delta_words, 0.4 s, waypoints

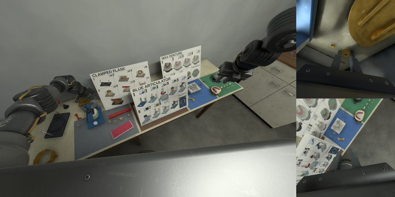R 395 383 381, 11 94 33, 95 0 -32, 26. L -452 709 499, 26 93 26, -72 0 69, 26. Base. Camera 725, 0 83 56, 100 0 0

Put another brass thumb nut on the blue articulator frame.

L left 4 up 71 near 9 ccw 2 close 6 B500500500
